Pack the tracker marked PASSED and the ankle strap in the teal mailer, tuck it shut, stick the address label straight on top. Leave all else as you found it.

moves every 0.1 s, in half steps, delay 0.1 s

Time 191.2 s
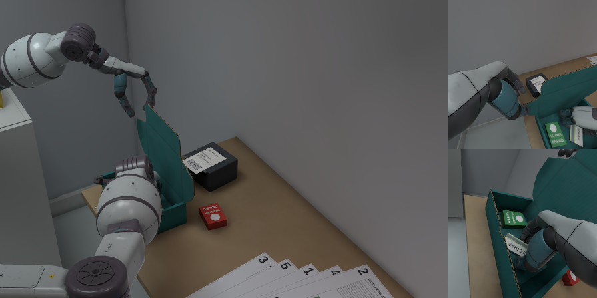C536 R446802593501600499519501598050t522523653i530594655m506592654e442735455 L439753645521592466415500447032t521468653i530416654m506416654e303754668

R502434499502502499500i500499500e497468490
R502426495504504500500m500501500e496466484
R503426476509512504500e493476461
R508426451520522508500e486486417
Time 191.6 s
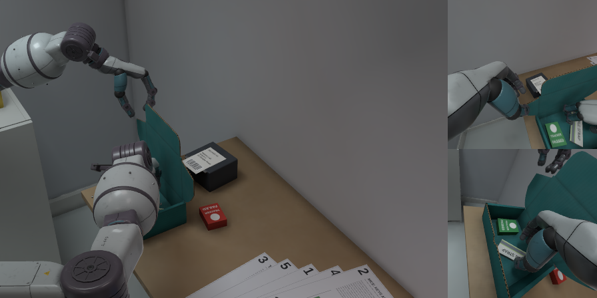C536 R446790592501600502521498598050t522523653i530593655m506593654e442730453 L439753645521592466415500447032t521468653i530416654m506416654e303754668

R514420432526530511500e479488394
R520414422526538516500
R531408430521544518500
R539410441514548522500
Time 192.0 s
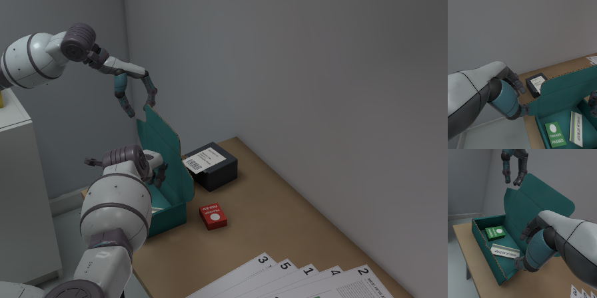C536 R449772578495598520546485588050t521523653i530593655m506593654e438727433 L439752645521592466415500447032t521468653i530416654m506416654e303754668

R551416460508550528500e483472468
R569422476504548529500e494466497
R582440498503542528500e504470525
R592466520501534524500e512480545
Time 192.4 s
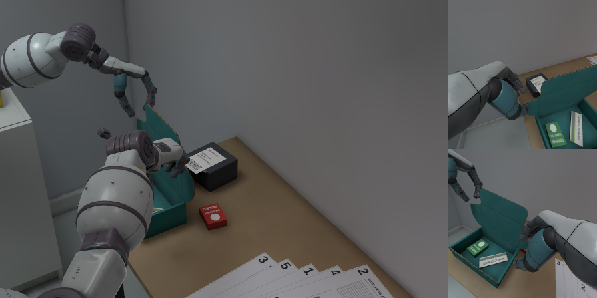C536 R463752571483594531578494562050t521523653i530593655m506593654e435721425 L439752645521592466415500447032t521468653i530416654m506416654e303753668

R588488531500522518500
R574500529503514510500
R549504520505508504500
R521504510
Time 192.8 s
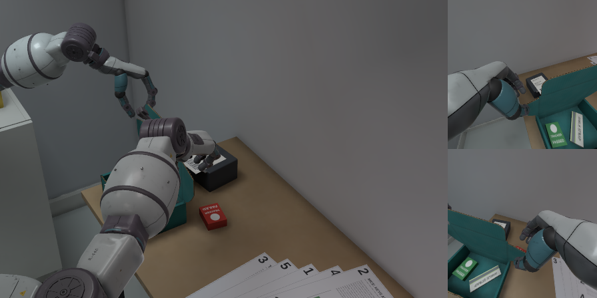C536 R478751577477591535585501552050t521523653i530593655m506593654e437721434 L439753646521592466415500447032t521468653i530416654m506416654e303754668

hold
hold
hold
hold
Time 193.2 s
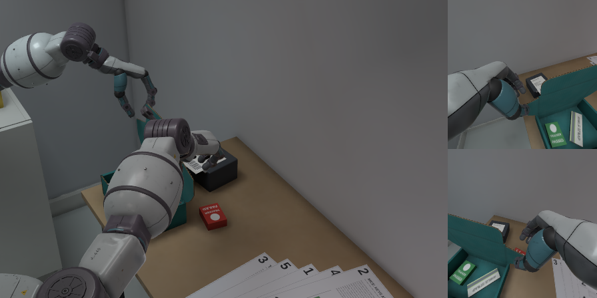C536 R479751577478591535585501552050t521523653i530593655m506593654e437721435 L439752645521592466415500447032t521468653i530416654m506416654e303754668

hold
hold
R500500500
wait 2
R497510504t500503500i500496500m500497500 L501510497t500496500i500503500m500503500
R494520505t500507500i500493500m500493500 L501520493t500495500i500504500m500504500
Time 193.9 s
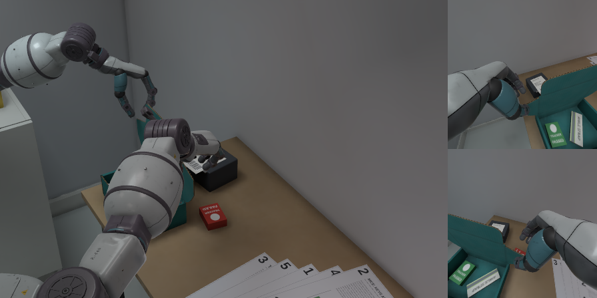C536 R479751577478591535585500552050t521523653i530593655m506593654e437721435 L439753645521592466415500447032t521468653i530416654m506416654e303754668

R493528508t500510500i500490500m500490500 L504526491i500504500m500504500
R494528510t500510500m500489500e502504504 L506526490t500496499i500501500m500501500
R494528510t500508500i500495500m500495500e502500504 L505526488t501490498i500505499m500502500
R492524511t500502500i500496500m500496500 L506524490499500498500t500500499i501500500m500499500
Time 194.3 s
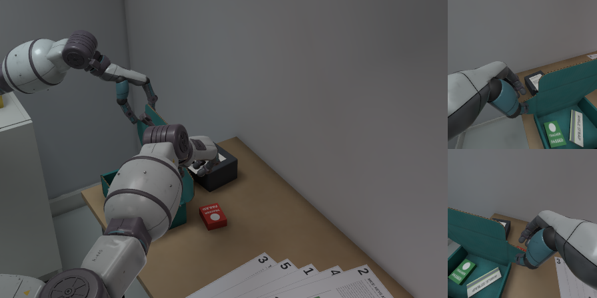C536 R477758580478591535585500552027t522534653i530582655m506581654e438723436 L440759643521592466415500447020t522461653i530421654m506420654e303757668

R493524508t500502500 L504522491t500497499i500503499m500502499
R495520507500498500500i500497500 L505518493t499505501i500499500m500501500
R497512504t500499500i500499500 L503512496i500499501
R499504503t499500500i500499500 Lm500500501
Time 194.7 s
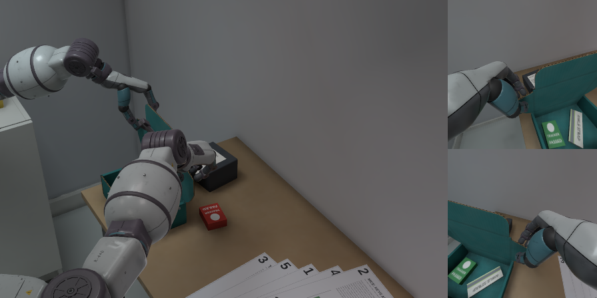C536 R476762581478591535585501553023t522536653i530579655m506579654e438724436 L441762642522591466415500447019t522461652i530422654m506421654e303759668

Rt500501500
hold
Rt500501500
Ri500501500
Rt500502500i500496500m500497500 Lt500497500i500505500m500504500
Rt500504500i500495500m500495500 Lt500496500i500506500m500505500
Rt500504500i500494500m500495500 Li500506500m500505500
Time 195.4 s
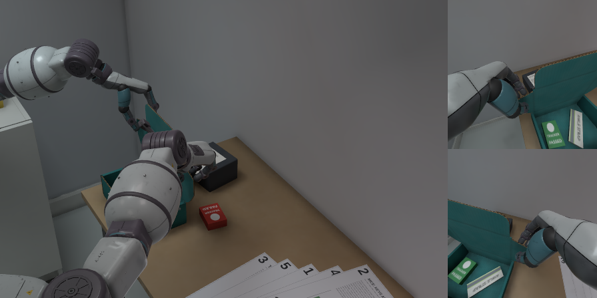C536 R476762581478591535585501553020t522537653i530577655m506578654e438724437 L441763642522591466415500447018t521461653i530423655m506423655e303759668

Rt500504500i500494500m500495500 Lt500496501i500507500m500505500
Rt500504500i500494500m500495500 Li500506500m500505500
Ri500494500m500495500 Lt500496500i500507499m500505500
Rt500504500i500494500m500495500 Lt500494500i500506500m500505500
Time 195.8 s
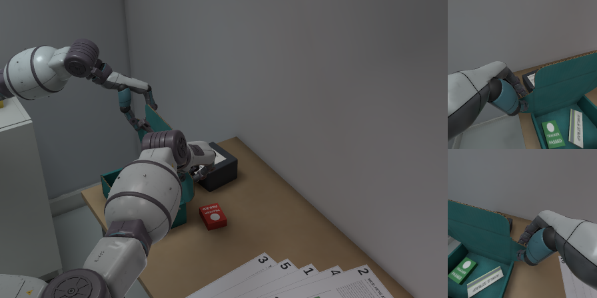C536 R476762581478591535585501553009t522542653i530571655m506572655e438724437 L441763642522591466415500447008t521458654i530430655m506428655e303759668

Rt500504500m500495500 Lt500494500i500504500m500505500
Rt499504500i500499499m500495500 Lt500498499i500501499m500501499
Rt499500500i500497499m500500499 Lt501494497i499505497m500501498
Rt500505498i500493498m500499499 Lt501489495i499508496m500502498
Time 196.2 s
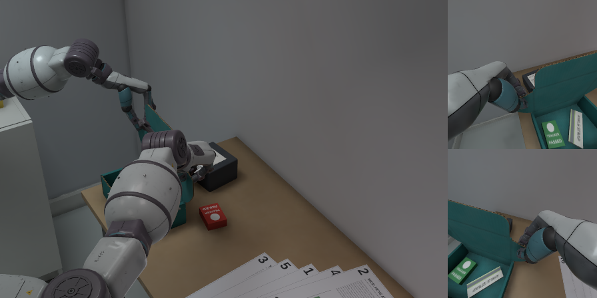C536 R476762581478591535585501553001t522545653i530566655m506566655e438724437 L441763642522591466415500447000t521454654i530434655m506433655e303759668

Rt501510496i500490497m500498498 Lt501486495i499510496m500503498
Rt501514495i499489496m500496498 Lm500503499
hold
R496500497499508498500 L497498499500492500500
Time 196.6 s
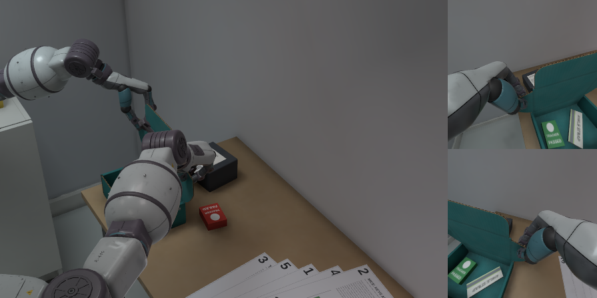C536 R476762581478591535585501553000t522546653i530564655m506566654e438724437 L441763641522591466415500447000t521453653i529435654m506433654e303759668

R493500495499524498500 L493500495501476502500
R486498494497540499500t502513496 L488500490504460503500
R478498493493556499500e500468522 L485498483505444504500e514484497
R474498498488568502500e505456554 L486498478503432510500e545472488
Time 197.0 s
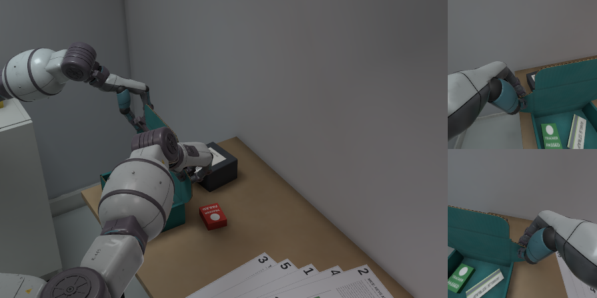C536 R475762581484591537592500538000t521546653i529564655m506566654e438723437 L440763641526592471425500434000t521453653i529435654m506432654e303759668

R473498505480574508500e506448589 L492498475501426520500e583464473
R475502513477572521500i500492497m501493497e503452611 L498500474493428531500t503488496i500507497m501507497e605462459
R478500518479566533500e504462613 L504500473480436535500e599438460
R478500518483558540500e502478600 L509500473470444534500e577416467
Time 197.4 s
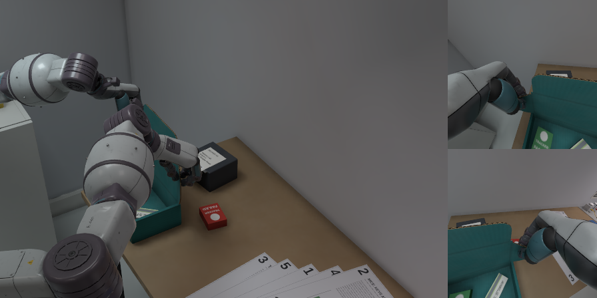C536 R471762580496595532599509487000t519547652i529563655m506569655e439714451 L437763638526595483468492405000t518452652i529436654m506430655e316753663

R481502519489550544500e499492586 L509500475466448529500t506490498i500509497m500507497e555414472
R485504519494544541500 L509502478467454524500e543428475
R489506517498538535500t504513496i499488495m500496498 L510504481471462517500e528442481
R490508516499526525500 L511506486477474512500t503488496m500502499e518456486
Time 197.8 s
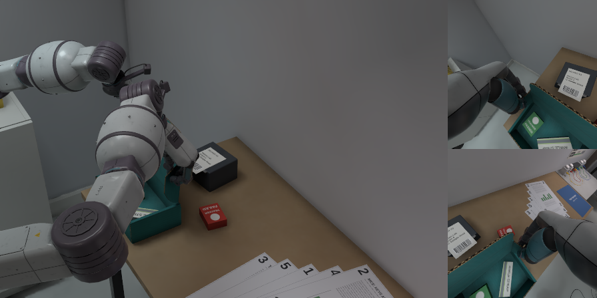C536 R468761582480593530579534449000t521546653i530566655m506565653e439711467 L438762633517594469511467406000t521453653i530432655m506434654e328737658

R490506516499512516500m500498499 L511506486488488506500e509470491
R490506512 L507506487493498504500e506486495
R492508511500498504500
hold
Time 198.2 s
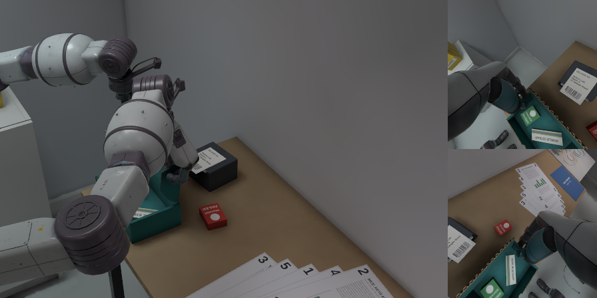C536 R467761583474591533567541439001t522545653i529568656m506565653e439712472 L438762632517591463526460412000t522453653i530431656m506434653e330729656

hold
R487506514496498513500 L507506483489504510500e512482489
R480504517490498521500 L507504478485504515500e517466485
R472508510499498507500 L496506475494504501500t501487496i499514495m500501500e494470501
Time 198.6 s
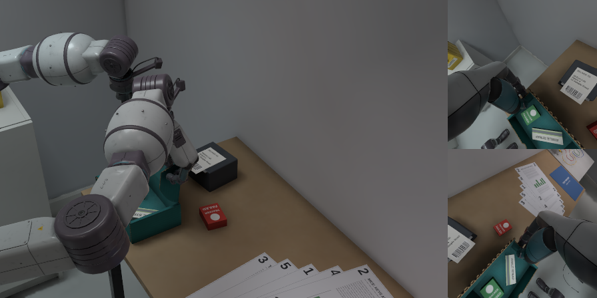C536 R466760584471591530565542437001t523545653i529569656m506564653e439711475 L438761631513591460528458414001t523453653i531429656m506435653e331725655

R461514495512496485500t500513496 L480514470509506482500t500489496m500501499e454478524
R448520482523496470500 L462520461518506466500t500487495e427496542
R441526477529496460500 L453530457523504457500e416512546
R437540474532496454500 L448544457526504450500
